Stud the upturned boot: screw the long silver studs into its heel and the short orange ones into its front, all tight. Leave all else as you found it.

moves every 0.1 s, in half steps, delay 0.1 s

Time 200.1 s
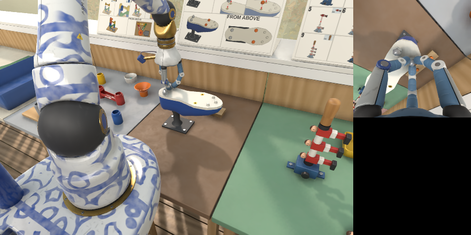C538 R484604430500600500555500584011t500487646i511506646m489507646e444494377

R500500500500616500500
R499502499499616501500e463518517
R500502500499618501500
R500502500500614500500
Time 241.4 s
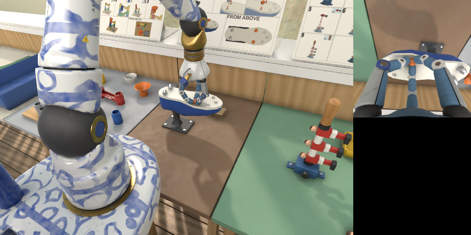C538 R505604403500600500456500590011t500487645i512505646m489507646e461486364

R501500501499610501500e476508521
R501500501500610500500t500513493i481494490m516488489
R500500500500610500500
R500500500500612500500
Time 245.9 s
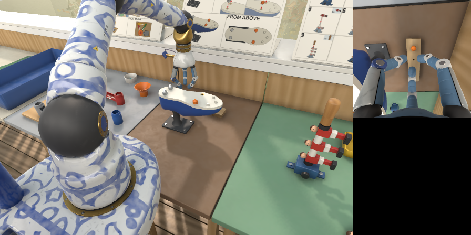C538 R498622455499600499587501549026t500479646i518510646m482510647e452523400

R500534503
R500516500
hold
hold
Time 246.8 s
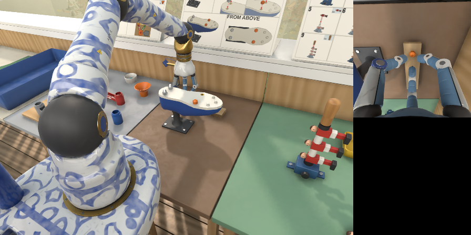C538 R499629456499600500587501549026t500479646i518510646m482510647e453526401

R501536499
R500534500
R500528500
R500520500
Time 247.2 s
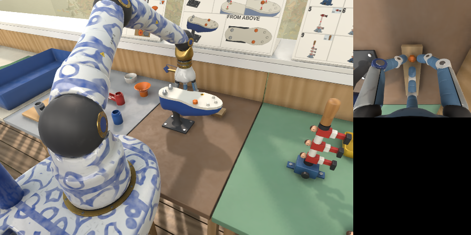C538 R499636456499600500587501549026t500479646i518510646m482510647e454531403

R500510500
R500504500
Rm499500500
R500502500t500502500i498499500m502498500
Rt500504500i496498500m504497500
Rm504498500
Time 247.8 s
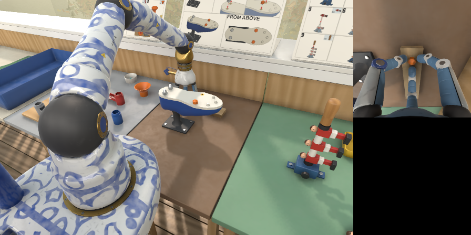C538 R499638456500600500587500549024t500480646i517510646m483510646e454531403

Rt500504500i496498500m504498500
Rt500504500i496498500m504498500
Rt500504500i496498500m504498500
Rt500499500i501500500m504498500
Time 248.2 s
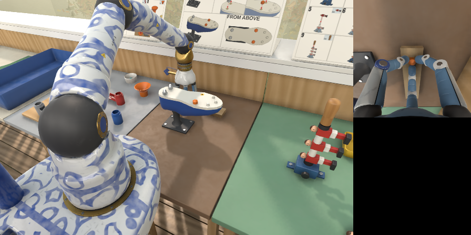C538 R499638456500600500587500549015t500485647i514508647m487507647e454531403

Rt500502499i497498498m503498498
Rt500505497i493496496m506496496
Rt500509496i488494494m509495494
Rt500509496m509495495
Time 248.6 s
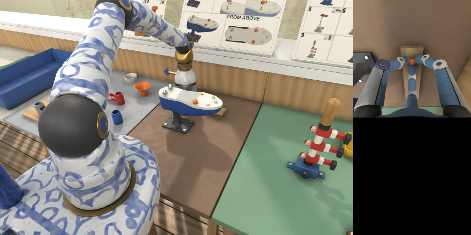C538 R499638456499600500587500549013t500485646i513507646m489506646e454531403

hold
Ri490494495
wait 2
R500496500
R500492500
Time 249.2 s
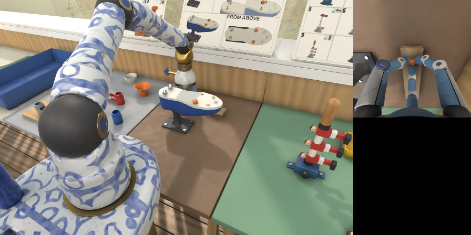C538 R499638456499600500587501549012t500486646i513507646m489506646e454531403

R500484500
R501476499500498500500
R503460494500488500500
R504446490500472500500e494464486
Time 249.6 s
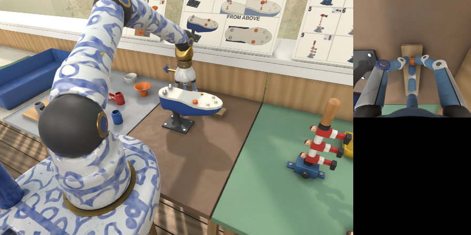C538 R499632455499600500585501552012t500486646i513507646m489506646e454528402

R507434482500440500500
R508432474500410500500
R512434467500394500500
R514440463500390500500
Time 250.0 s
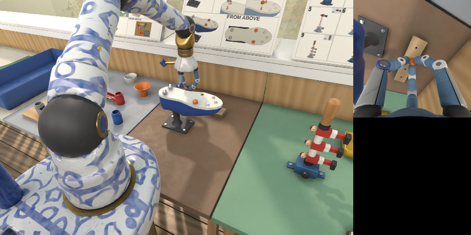C538 R501618450499600500541500591012t500486646i513507646m489506646e456515395

R514444460500388500500
R514446457499388499500e518448456
R515448456499390499500e517452455
R517452455500390500500e521454450
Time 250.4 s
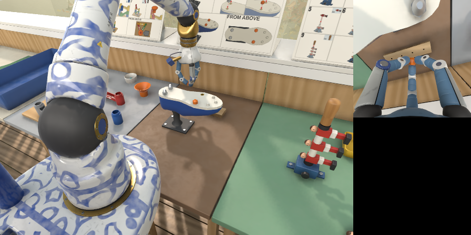C538 R504607441500600499461501592012t500486646i513507646m489506646e461503385

R518454450500388500500
R518456450499390499500
R519458446499386499500
R521462439500392500500
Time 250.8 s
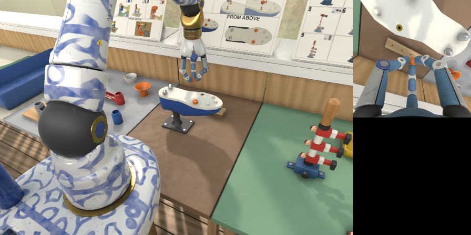C538 R507597430501600500405501532012t500486646i513507646m489506646e466494373

R522472432500418500500
R523486431499444499500
R518506450499470499500
R510520476
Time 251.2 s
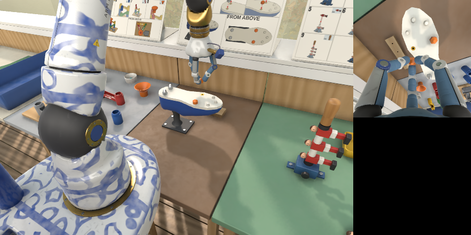C538 R512594417501600500401501487012t500486646i513507646m489506646e469488363

R503518494
hold
Ri490493494
hold
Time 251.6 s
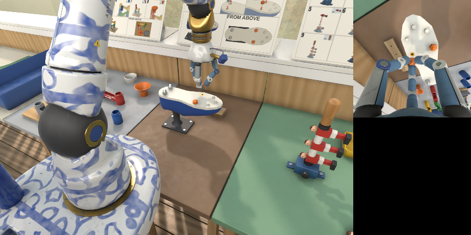C538 R512597416501600500401501486012t500486646i513507646m489506646e469488363

hold
hold
hold
R501506499
R501514499
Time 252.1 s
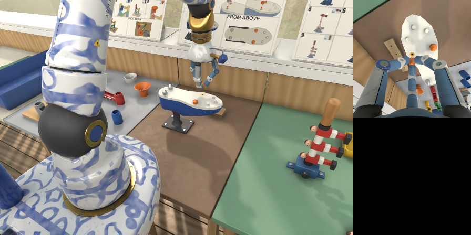C538 R512597416501600500401501487012t500486646i513507646m489506646e470489364

R500518500
R500518500
R500518500
R500518500
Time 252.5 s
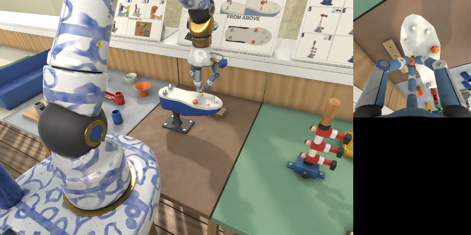C538 R512601416501600500401501487012t500486646i513507646m489506646e471490365

R500514500
R500510500
R500508500
R500506500
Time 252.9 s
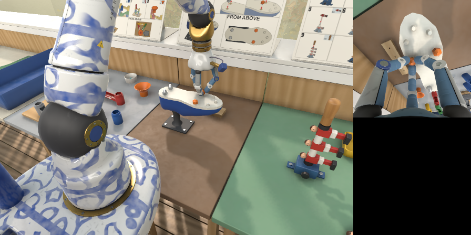C538 R512604416501600500401501487012t500486646i512507646m489507646e471491366

hold
hold
R501502499500526500500t500512494i485491491m513491492
R501502499501558501500t500514493i483489490m516490490e485502513
R500502500500586503500i483489489m516489489
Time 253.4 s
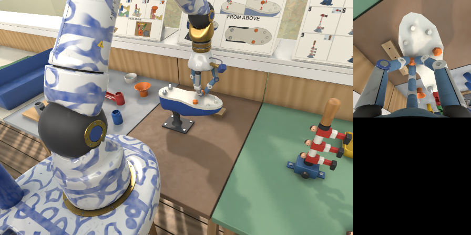C538 R512604416501600500400501500011t500486646i512507646m489507646e470491368

R499502499499606501500
R499502499499616501500
R499500499499618501500
R500500497499618501500
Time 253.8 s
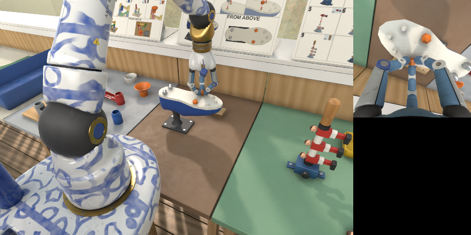C538 R512604416500600499422501562011t500486646i512507645m489506646e467492370

R499502499500616500500e472510523
R499500499500618500500
R499500499499616501500
R499502499500618503500
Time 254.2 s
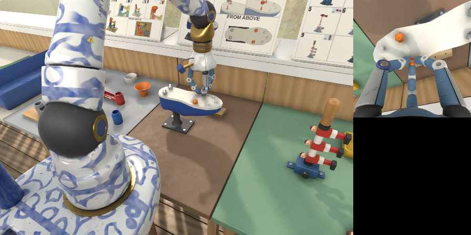C538 R513604416500600499507501600011t500486646i512507645m489506646e460494375

R499500499499618501500e472514523
R499500499499618501500
R497502500500618500500
R497502500500618500500e469518526
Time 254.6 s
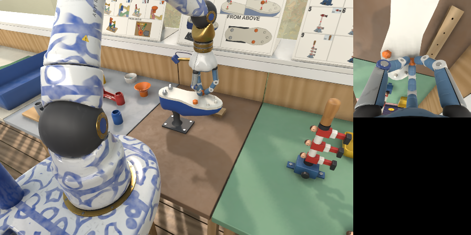C538 R513604416499600500581501558011t500487646i512507646m489506646e455497380

R497500500499618501500
R499502501499620501500
R500502500500618500500e471524524
R499500501500616500500
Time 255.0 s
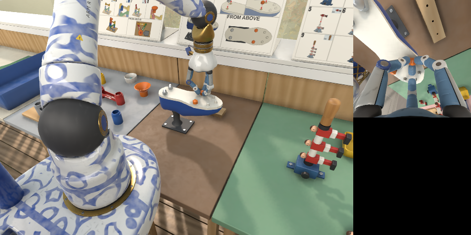C538 R513604416499600500597501475011t500487646i512507645m489506645e449501385

R499500501499616501500
R500502500499616501500e471532527
R500502500500618500500
R500502500500616500500
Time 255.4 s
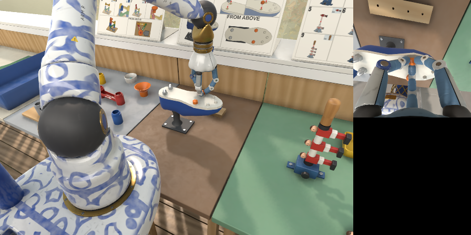C538 R513603416500600501543501410011t500486646i512507645m489506645e443508390

R500502500499614501500e476536524
R500502500499596501500
R500502500499570501500
R500500500500540500500
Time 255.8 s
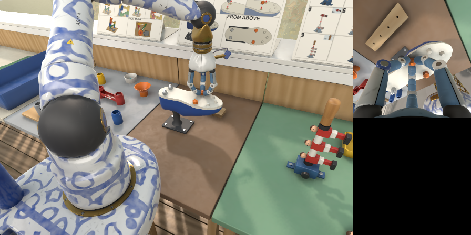C538 R513603416501600501469501405011t500486646i512507645m489506645e439513394

hold
hold
hold
R500498500499502501500t500507497i491495496m509495496
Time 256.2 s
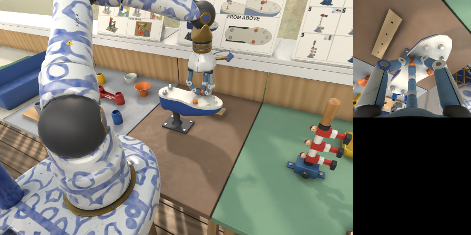C538 R513603416501600501458501409011t500486646i512507645m489506645e438514394

R500496500499500501500t500499500i499500500m501500500
R500496500500484500500i501500500m499500500
R500496500501460499500t500499499i501500499m499500499
R501498499501426499500t500498499i501500499m499501499e511480489
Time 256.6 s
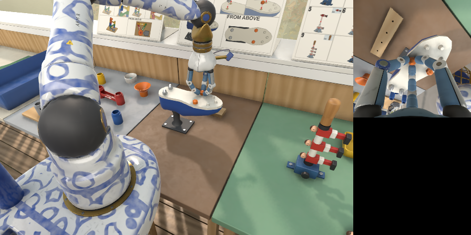C538 R513603416501600501471501404015t500484646i514508646m487507646e439512394

R500498500501398499500t500498500i502501500m498501500
R500498500500384500500t500497501i503501500m498502500
R500498500500382500500m498502500
R500500500501382499500t500499500e525472477
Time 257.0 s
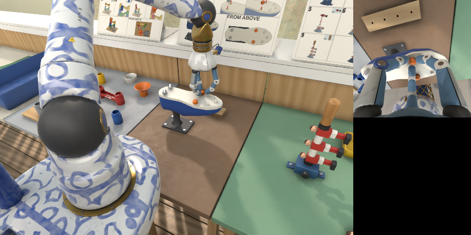C538 R513603416500600500549500413020t500482646i516509646m485509646e444506389

R500500500501382499500t500499500m498501500
R500498500501384499500t500499500i501501500
R500498500503384500500i501501501m498501501
R500498500500382500500e527480479
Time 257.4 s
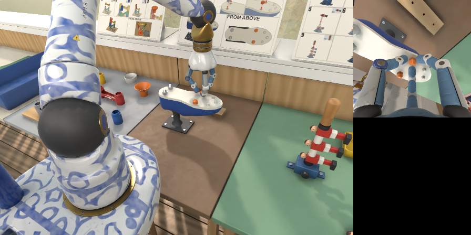C538 R513603416500600501598501482023t500480646i517510646m483510646e450500383

R500498500500384500500t500499500
R500500500500384500500
R501500499501382499500
R500498500501382499500e524486479
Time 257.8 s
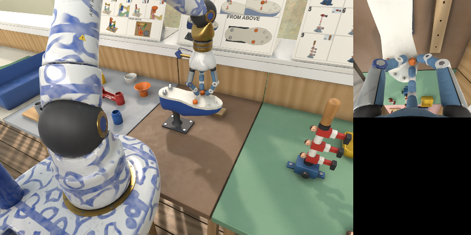C538 R513603416499600500583501555025t500480646i518510647m482510647e454497380

R500498500500382500500
R500500500500384500500
R500500500501382499500
R500500500501384499500
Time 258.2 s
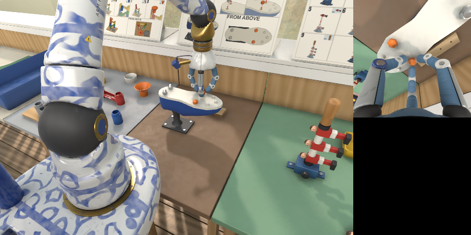C538 R513603416500600499500501600025t500480646i518510647m482510647e461493374

R500500500500382500500e520492486
R500498500500382500500
R500500500500384500500
R501502499501384499500
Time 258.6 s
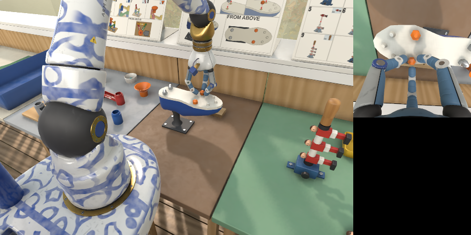C538 R512603416500600499423501564025t500480646i518510647m482510647e466491370

R500502500501386499500
R499502499500404500500
R499502499499430499500t500502500i497498500m503499500
R500502500500458500500t500504500i495497500m505498500
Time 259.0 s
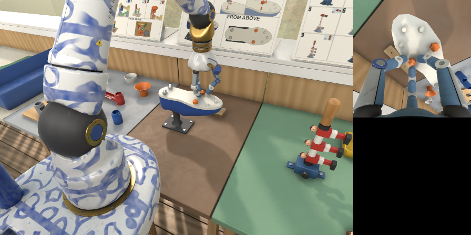C538 R512604416501600499400501498024t500480646i517510647m483510647e471491367

R500502500500482500500t500504500m505497500
Rt500504501i495497500m505497500
Rt500504501i495497500m505497500
Rt500505500i499500500m500499500
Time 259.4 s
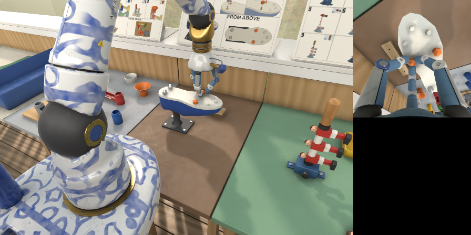C538 R512604416501600499400501490014t500484647i513507648m487508647e471491367

Rt500504498i494497497m505497497
R500500500t500509494i487493492m513493492
R500500500500502500500t500514491i481489487m519489487
R500498500500508500500t500515492i480489487m520488487
R500498500500530500500t500514493m519489488
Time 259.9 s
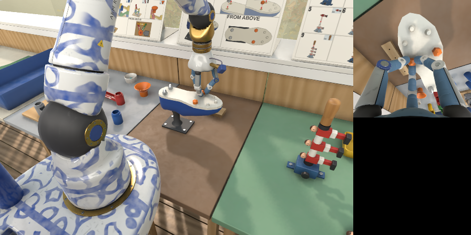C538 R512604416501600499400501492011t500486646i512506646m489507646e471491367

R500498500500556500500e483502511
R500498500500582500500
R500498500500604500500
R500498500500614500500
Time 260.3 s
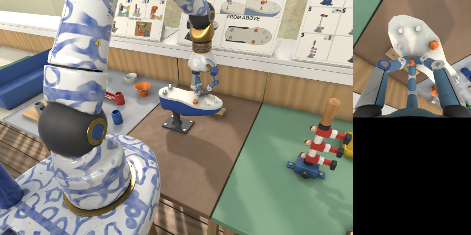C538 R512604416500600499408501539011t500486646i512506646m489507646e467492370

R500498500500614500500
R500498500500616500500e473508521
R500498500500616503500
R499498499500616503500
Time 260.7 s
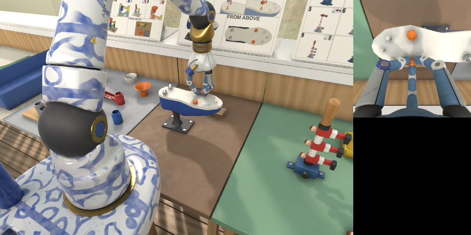C538 R513604416500600499469501595011t500486646i511506646m489507646e463493374

R499498499500616500500e472510520
R499498499500616500500
R500498500499614501500
R500498500499614501500
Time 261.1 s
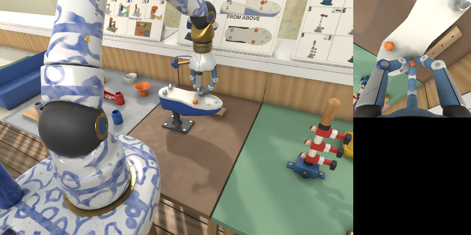C538 R513604416499600500552500585011t500486646i511506646m489507646e457496378

R499498499499616501500e469516523
R499498499500614500500
R499498499500614500500
R499498499499614501500
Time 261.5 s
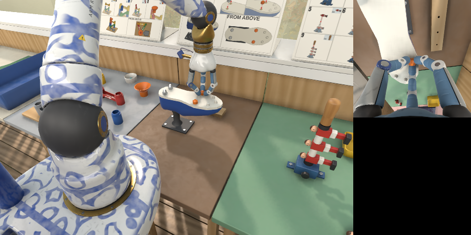C538 R513604416500600500599500515011t500486646i511506646m489507646e451499383

R499498499499614501500e471526527
R499498499499616501500
R499498499500616500500
R500498500500616500500
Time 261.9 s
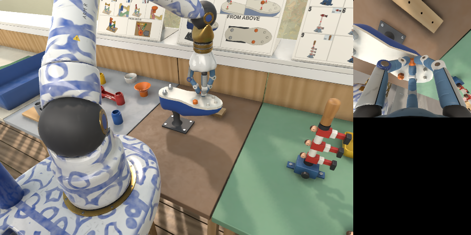C538 R513604416500600501576501435011t500487646i512506647m489507646e445505388

R500498500499614501500e472534526
R500500500499616501500
R499500499499612501500
R499498499499594501500
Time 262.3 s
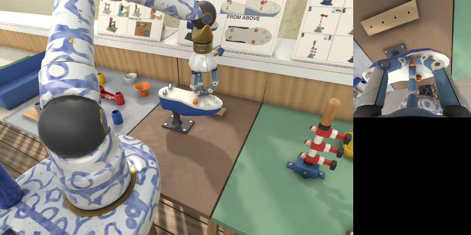C538 R513604416500600501501501400011t500486646i512506646m489507646e440511393

R500498500499572501500t500511495i485493491m514491492
R500496500500542500500t500504498i494498497m505497497e489516509
Rt500499500i500501500m499500500
R500496500500484500500t500499500i501500500m499501500
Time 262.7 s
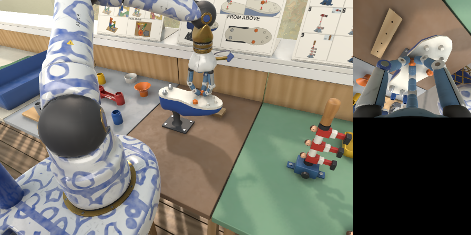C538 R513603416501600501458501409013t500486647i512507647m488508647e438515395

R500494500500458500500t500498500i501501500m499501500
R499496499501424499500t500498499i502501499m499501499
R499498499501398499500t500496499i505502499m496502499
R500498500500386500500t500496500i505502499m496502500e521468479
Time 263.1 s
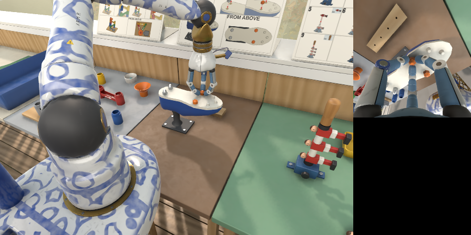C538 R513603416500600501498501400018t500483646i515509647m486509646e441509392

R501500501501384499500
R500500500501382499500i501501500
R501498499501384499500m499500500e525472477
R500498500501384499500
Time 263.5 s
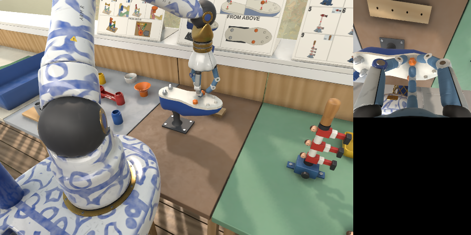C538 R513603416500600501575501433025t500480646i519510646m483510647e446503387

R499500501500382500500
R500498500500382500500
R501498499501382499500e527480476
R500500500501384499500
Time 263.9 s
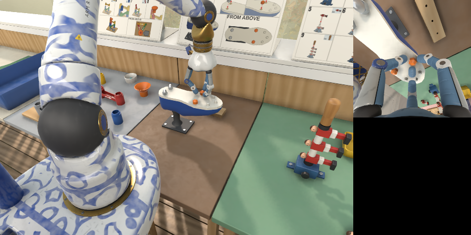C538 R513603416499600500599501516025t500480646i518510646m483510646e453498381

R500500500500384500500
R500498500500382500500
R500498500501384499500e522486480
R500498500501384499500
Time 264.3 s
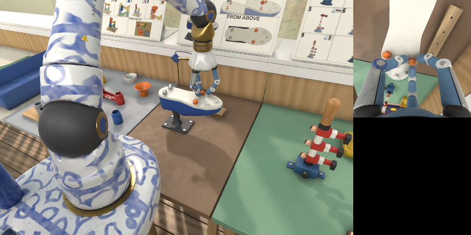C538 R513603416499600500552501586025t500480646i518510646m482510646e458494377

R500500500500382500500
R501500499500384500500
R500500500500384500500
R500500500501384499500e518494484
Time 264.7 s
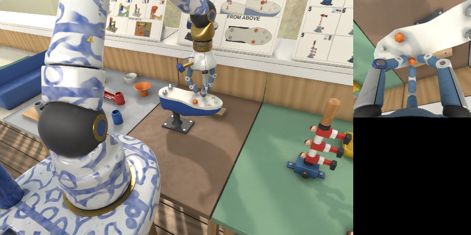C538 R513603416500600499467501594025t500480646i518510646m482510646e464492372

R500500500501384499500
R499500499499384499500
R501500499499388499500
R500502500500404500500
